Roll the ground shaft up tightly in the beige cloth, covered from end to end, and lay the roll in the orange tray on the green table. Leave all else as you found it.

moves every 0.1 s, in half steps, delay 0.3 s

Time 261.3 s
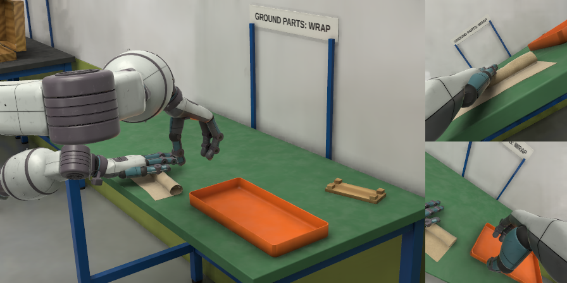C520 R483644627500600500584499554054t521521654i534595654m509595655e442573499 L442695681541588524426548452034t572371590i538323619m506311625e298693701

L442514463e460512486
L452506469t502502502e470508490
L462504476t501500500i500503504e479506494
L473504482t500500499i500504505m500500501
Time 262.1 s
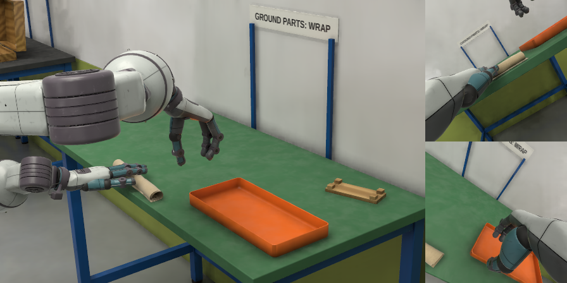C520 R483644627500600500584500554054t521521654i534595654m509595655e442573499 L422697669541588525426548453038t574373592i538320616m506309624e283698696

Lm500502503
Li500504505m500502502
L497508497
L489510491i500504505
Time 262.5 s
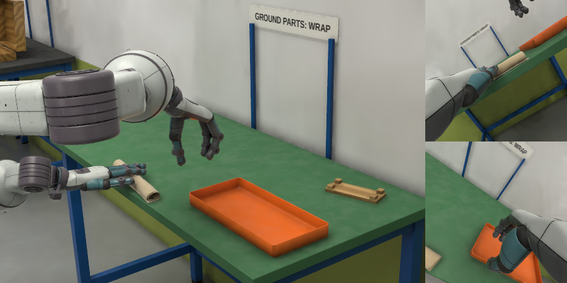C520 R483644627501600500584499554054t521521654i534595654m509595655e442573499 L421697669541588526426548453037t572372592i538322619m506308623e283697696

L480514485
L475512483
L476510484m500502501
L485510489m500502501
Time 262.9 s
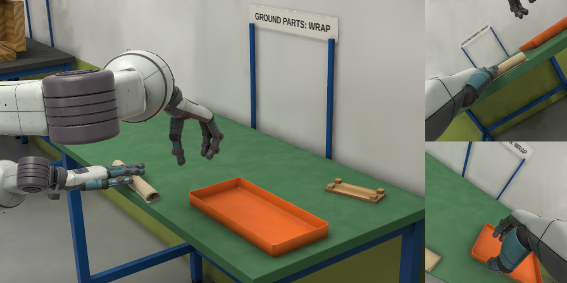C520 R483644627500600500584500554054t521521654i534595654m509595655e442573499 L420696667541587526426549453036t572372592i538323620m506308624e282698695

L493512497m500502500
Li500503503m500501499
Lm500500497
Lm500500499
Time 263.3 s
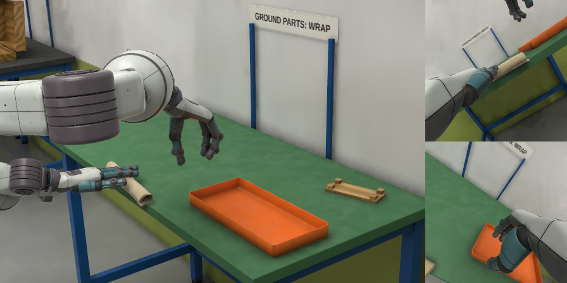C520 R483644627500600500584499554054t521521654i534595654m509595655e442573499 L417696665541587526426549453036t572372592i538323620m506309625e279699694

Li499505505m500501503
R497502501 Li499505506m500502504
R483510510 Lm500500501
R463518522500498500500 Li499505506
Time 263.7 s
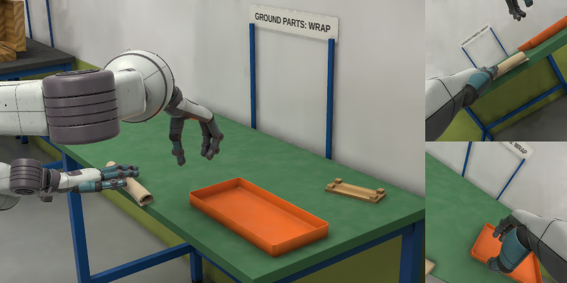C520 R483644627500600500584500554054t521521654i534595654m509595655e442573499 L417697665541588525426548453036t572372592i538322618m506310624e279699694

R441528534501496498500
R423536544501496498500 Li499506507
R415542549501496498500e529496551
R412542550503494499500e529494562
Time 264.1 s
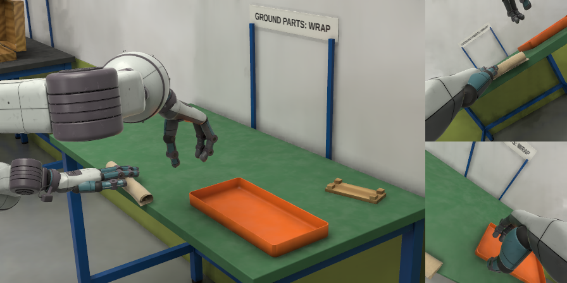C520 R475648631501600500584499555054t521521654i534595654m509595655e444572502 L417697665541588525426548453036t572372592i538322618m506310625e279699694

R412544550503494499500e531494567 Li499506507e501498507
R415542549503494499500e531496578
R426544548e532502576
R442544541500498500500 Li499507507
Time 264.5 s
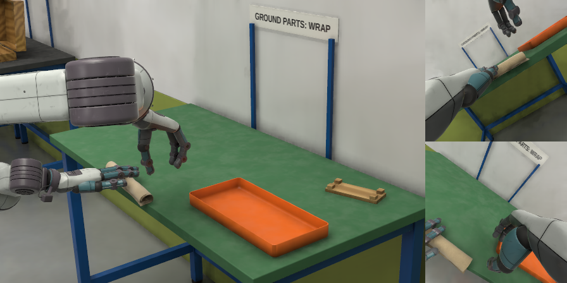C520 R457656642503600502581497558054t521521654i534595654m509595655e451570515 L417697665541588526426548453036t572372592i538322618m506310625e280699695

R463540532500498500500 Li499507508
R480534522
R493520512
hold
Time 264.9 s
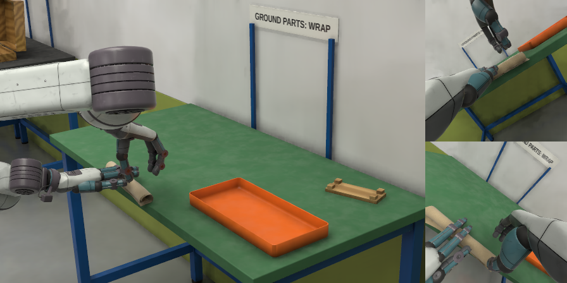C520 R444666651503600502580496560054t521521654i534595654m509595655e456571531 L417697665541588526426548453035t572372592i538323619m506310625e280698695

R500500500
Li499507508
R500502500
R499514502
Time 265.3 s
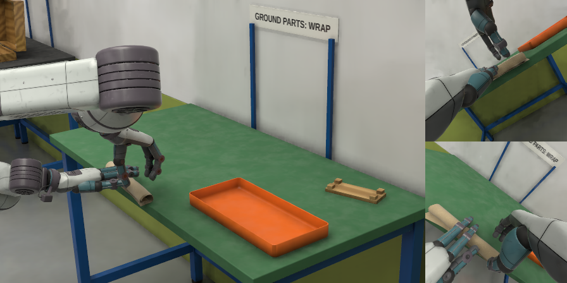C520 R443668652503600502580496560054t521521654i534595654m509595655e457572534 L417696665541587525426548453036t572372592i538322619m506310625e280698695

R499526502 Li499508508
R499534502
R500534500500502500500
R498530499
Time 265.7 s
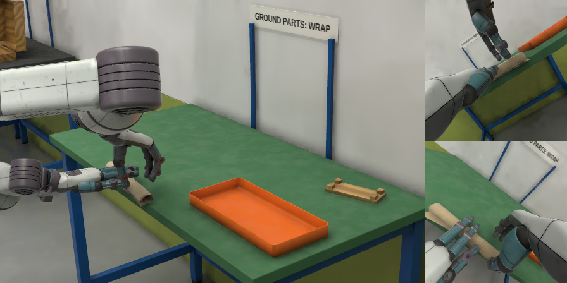C520 R443671652503600502580496560054t521521654i534595654m509595655e458573535 L417696665541587525426549453035t572372592i538323619m506310625e280698695

R498524499
R500520500
R500516500 Li499506506
R500510500
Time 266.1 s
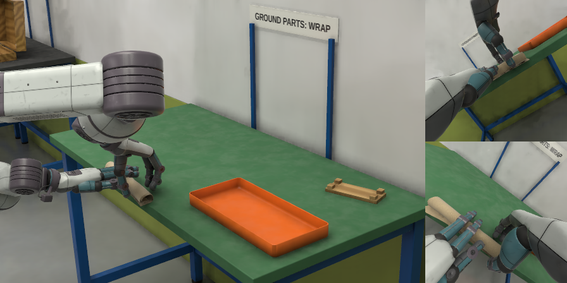C520 R442677652503600502581497559054t521521654i534595654m509595655e459576538 L417696665541587525426548453035t572372592i537324620m506310625e280698695

Li499505506
hold
Rm501501500
Rt500503499i500499500m501498500
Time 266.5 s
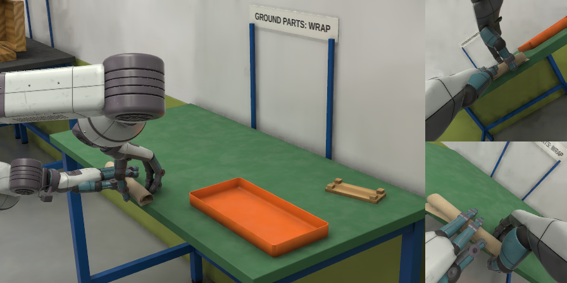C520 R443679652504600502580496559054t521521654i534595654m509595654e459577538 L417696665541588525426548453035t572372592i537323620m506310625e280698695

R500504500t500506499i500495500m500495500
R500500500m500495500
Rt500504500m500495500
R500502500t500503500i500495500m500495500
Rt500503500i500495500m500495500
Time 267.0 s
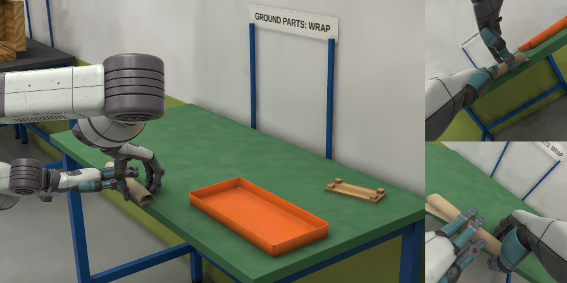C520 R443679653504600502580496559048t521525653i534593655m509592654e459577538 L417696665541588525426548453035t572372592i537322619m506310625e280698695

Rt500503500m500495500 Li500506507
Rt500503500i500495500m500495500
Rt500503500i500495500m500495500 L497506501
R500504500t500503500i500495500m500495500 L496490505
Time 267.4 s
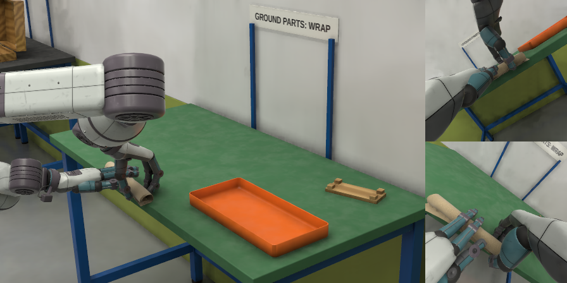C520 R443678653503600502581496559038t521528653i534588655m509586654e459577538 L417696665541588525426548453035t572372592i537323619m506310625e280698695

Rt500504500i500495500m500495500 L494472510
Rt500504500i500494500m500495500 L496454520497502507500
Rt500504500i500494500m500494500 L503442529495506513500i500499498e537480537
Rt500504500i500493499m500494499 L513438542490510520500i500495495e556468553
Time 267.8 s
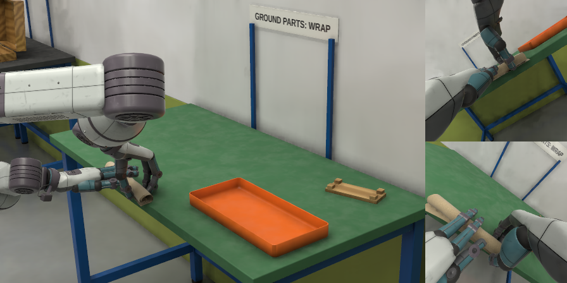C520 R443678653503600502581496559030t521532653i534584655m509580655e459577538 L416695666541588525426548453033t572372592i538326624m506310625e280698695

Rt500501500i500492499m500493499 L520440551488512525500i500495494e567460558
Ri499496499m500493499 L524440557486514529500
Rt500511498i499494498m499495498 L525438556485514531500
Rt502526493i498488496m499490495 L523438555486514529500i500501500
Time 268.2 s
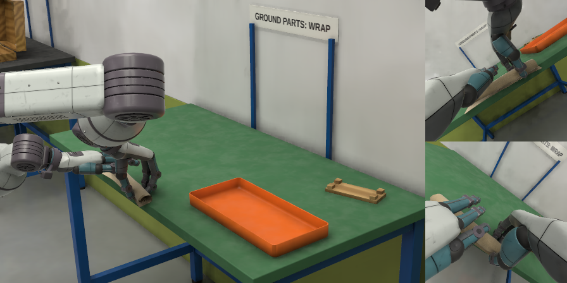C520 R443678653504600502581496559027t521532654i534581655m509577655e459577538 L417683673532593519419537455035t572372592i538324622m506310625e290692705

R499506497t503539487i497481494m498484492 L522442552487514527500i500501500
Rt504542485i497479493m498482491 L517454542489510521500i501496495
L515468528492508514500
L507484514495504507500i501494492
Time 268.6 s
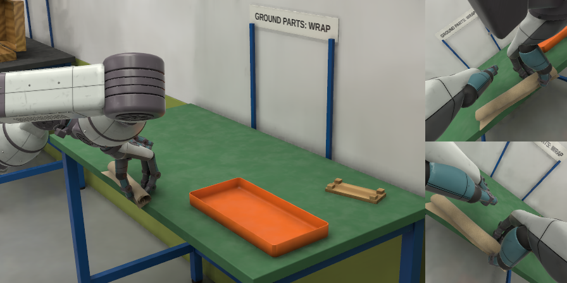C520 R443678653503600502581496559025t522531654i534579655m509575655e459577538 L421671684513599507409514461033t572372592i537328626m506310625e306682715

hold
hold
Li500501500
Rm500480491 Li500497495
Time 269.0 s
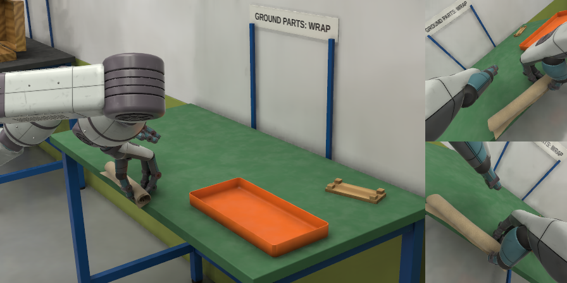C520 R443678653503600502581496559024t524533654i534578655m507575655e459577538 L423665689504600501406504466033t572372592i537326624m506310625e311678717

Ri497479493 Li500496495
Lt513509505i499500500m500503503
Rt501541484 Lt528539525i499516514m501517515
Lt517575547i498529522m502532523
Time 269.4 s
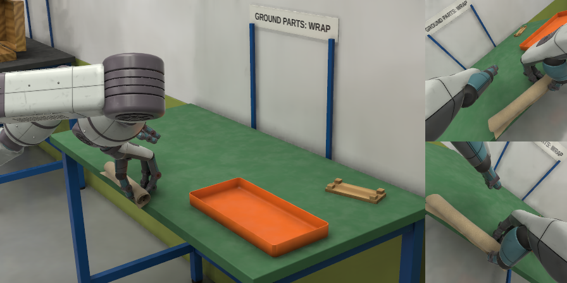C520 R442678652503600502581496559023t525533654i534578655m508575655e459577538 L423665689504600501406504465033t572372592i537328626m506310625e311678717

Rm499481491 Lt475603556i498531520m503547523
L502500501t426603537i498523512m502542514
Lt437568515i499512505
Lt459535499
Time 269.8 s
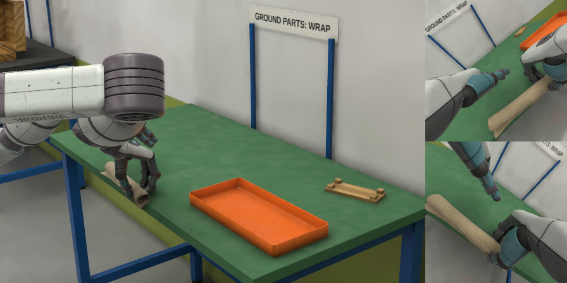C520 R443678653503600502581496559023t526533654i534578655m508575655e459577538 L423665689504600501406504465060t598425627i535352645m508335645e311678717

Lt487513496
Ri497479492 Lt492505498
hold
hold
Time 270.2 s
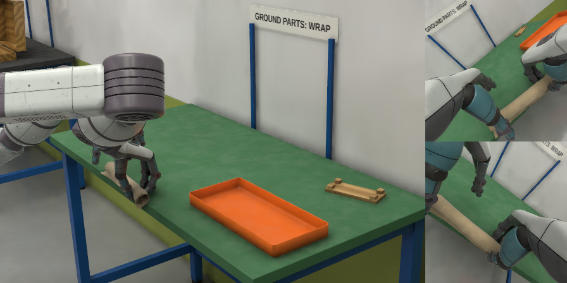C520 R442678653503600502581496559023t526532654i534578655m507575655e459577538 L423665689504600501406504465119t527510653i533373655m509369654e311678717

hold
hold
hold
hold
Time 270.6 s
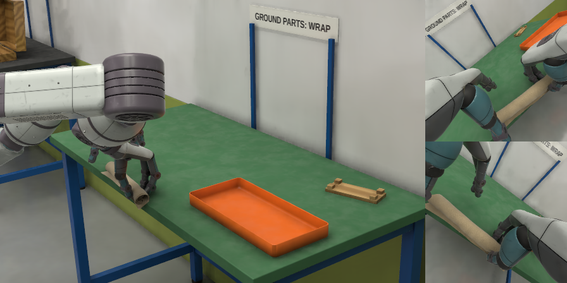C520 R442678653503600502581496559023t526532654i533577655m507574654e459577538 L423665689504600501406504465119t521513652i533373655m509369654e311678717

hold
hold
hold
Rt500541485 Lt500496501i500499500m500501500
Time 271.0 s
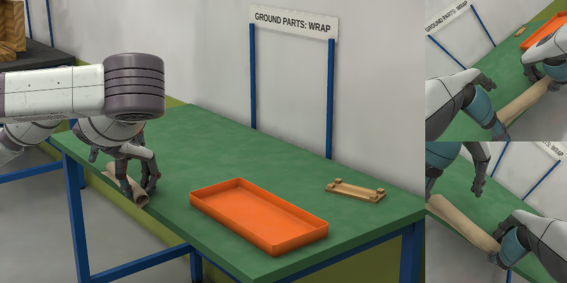C520 R442678653503600502581496559023t526532654i533578655m507574654e459577538 L423665689504600501406504465119t521513652i533373655m509369654e311678717

Lt500493501i500503500m500505500
Lt500490501i500506500m500508500
Lt501489501i500509500m500510500
Lt501491500i500509499m500510500
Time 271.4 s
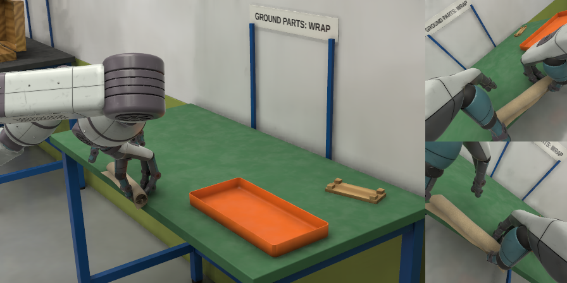C520 R442678653503600502581496559023t527532654i533578655m507573654e459577538 L423665689504600501406504465119t521512652i533373655m509370654e311678717

Lt500494500i500510499m500511500
Lt500501499i500510500m500511501
Lt500513498i501510500m500511500
Lt500512499i500510500m500511500
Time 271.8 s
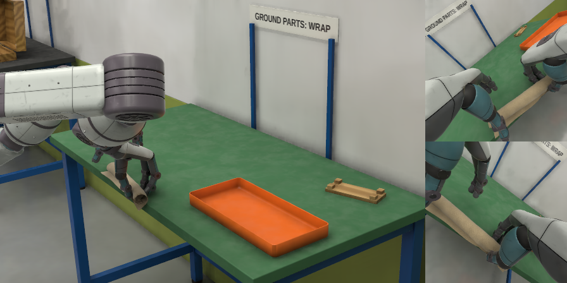C520 R442678652503600502581496559023t527532654i533578655m507573654e459577538 L423665689504600501406504465093t522498656i533385655m509382654e311678717

Li500511500m500511500
Li500505500m500510500
Li500505500m500505500
Lt500496501i500501500m500500499
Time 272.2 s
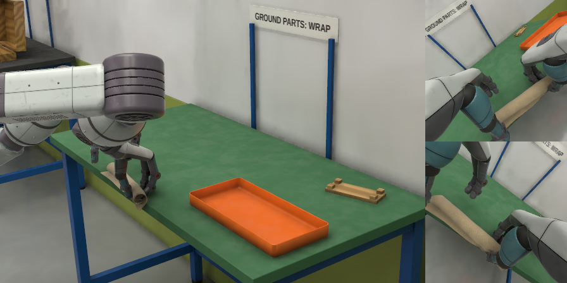C520 R442678653503600502581496559023t527532654i533578655m507574654e459577538 L423665689504600501406504465091t521509653i534398654m509396654e311678717

Lt500485503i500506500m500504499
Lt500497500i500501500m500502500
Lt500498499
Lt500499498
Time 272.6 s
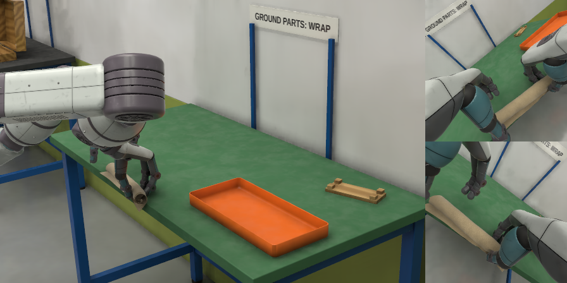C520 R442678652503600502581496559023t527532654i533578655m507574654e459577538 L423665689504600501406504465084t521507653i533404654m509403654e311678717

Lt500493499
Lt500490500
Lt500490500
Lt500489500
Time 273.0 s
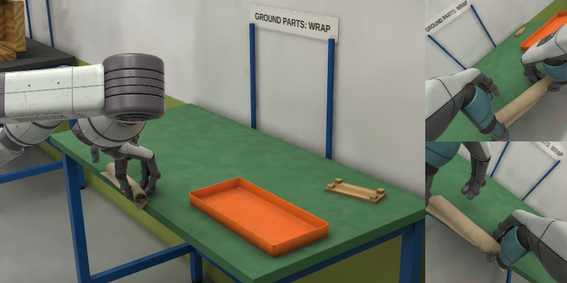C520 R442678653503600502581496559023t527532654i533577655m507573654e459577538 L423665689504600501406504465075t521500653i533405654m509405654e311678717

Lt500489500
Lt500497500i500501500m500501500
Lt501484499i499508499m500508498
Lt500498500i501500500m500499500
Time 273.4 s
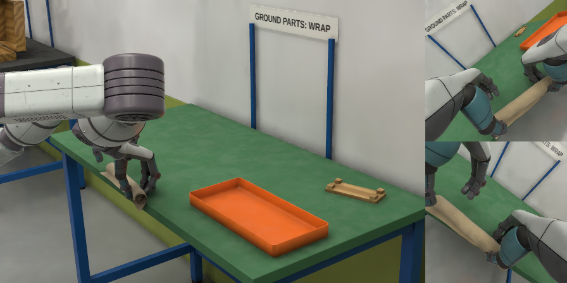C520 R442678652503600502581496559023t527532654i533577655m507573654e459577538 L423665689504600501406504465062t521488653i533405654m509405654e311678717

Lt500497500i500498500
Rt499542484 Lm500495501
hold
hold
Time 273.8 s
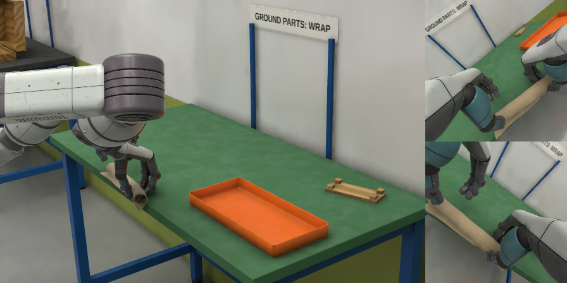C520 R443678653503600503581496559023t527532654i533577655m507573654e459577538 L423665689504600501406504465050t522478653i534408654m509408654e311678717

hold
hold
L501516503
L501534503e480506501
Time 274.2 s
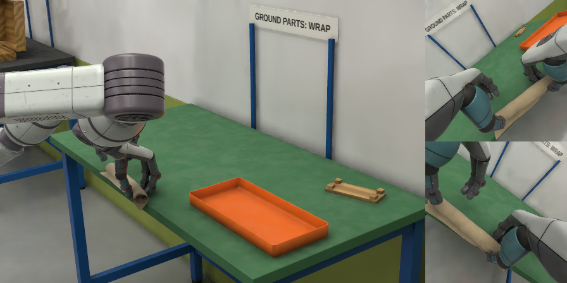C520 R443678653503600503581496559023t527532654i533577655m507574654e459577538 L423665689504600501406504465054t522479653i533405654m509405654e311678717

L500546500
L500546500
L500542500500500500500
L502536501
